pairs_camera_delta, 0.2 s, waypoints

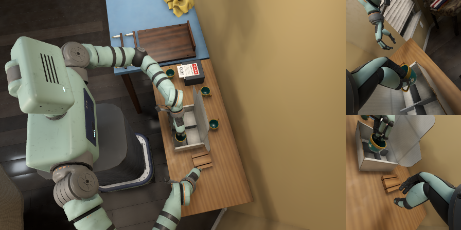R 86 270 960, 0 35 94, 69 -67 25, 21, tips 13 22 104, 18 56 105, 3 56 105. L 27 79 1036, 0 35 94, -36 -87 33, 0, tips 13 -33 104, 17 -45 105, 3 -46 105. Base. Camera 1127, 0 -35 -94

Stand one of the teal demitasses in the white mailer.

R: position x=+0 y=+0 z=+0 rotation rx=-0.1 ry=+0.0 rz=+0.0 grip=+1 thumb thumb_x=+0 thumb_y=+0 thumb_z=+0 index index_x=+0 index_y=+0 index_z=+0 middle middle_x=+0 middle_y=+0 middle_z=+0 | L: position x=+0 y=+0 z=+0 thumb thumb_x=+1 thumb_y=-9 thumb_z=-3 index index_x=+0 index_y=+8 index_z=-3 middle middle_x=+0 middle_y=+4 middle_z=-2 | base forward=+0 left=+0 turn_left=+0.0
